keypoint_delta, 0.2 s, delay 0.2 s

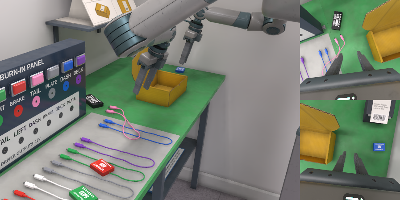R 204 515 1685, -22 97 5, 40 5 92, 32. L 1 514 1276, -27 94 19, 58 0 82, 58. Base. Camera 629, 3 40 91, 100 -7 0

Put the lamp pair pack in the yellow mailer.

R506501513502501498502502498 L398513501512502497493497513
